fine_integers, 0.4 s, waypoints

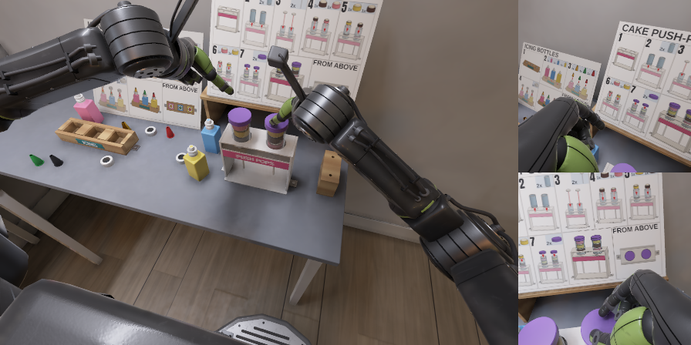R 532 95 1022, 24 59 -77, 92 -39 -1, 8, tips 15 30 124, 15 63 126, 6 43 74, -10 40 66, -22 39 60. L 520 223 1104, 44 -43 -79, -71 -71 -1, 46, tips 15 -5 125, 15 -88 125, 6 -44 74, -10 -40 66, -21 -40 59. Base. Head 15 52. Camera 95 22 1393, 59 16 -79, 26 -96 0
53236,9522,102237,-21982,-14562,-7848,819,1529,2997,12449,1546,6283,12562,633,4350,7450,-1003,4012,6643,-2167,3895,5984,51989,22349,110415,25487,-10560,8868,4574,1470,-506,12453,1450,-8796,12542,635,-4365,7403,-974,-4026,6584,-2111,-3960,5932,0,0,0,2680,9155

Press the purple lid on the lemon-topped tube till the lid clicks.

53126,9536,100980,-21968,-14574,-7798,807,1476,2988,12475,1511,6356,12576,626,4338,7391,-1005,4015,6654,-2141,3932,5909,51987,22353,110409,25499,-10568,8859,4548,1467,-517,12455,1452,-8887,12539,636,-4346,7391,-980,-3958,6531,-2083,-3958,5939,-18,2,3,2705,9141
